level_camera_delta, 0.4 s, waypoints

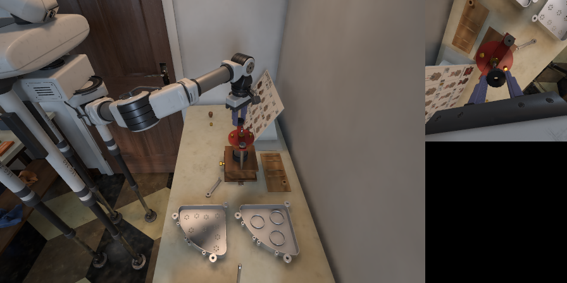R 81 497 674, -1 100 0, -72 0 -70, 39. Base. Camera 786, -3 67 74, 100 5 0

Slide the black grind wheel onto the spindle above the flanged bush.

R505508495502501495490 B500500500
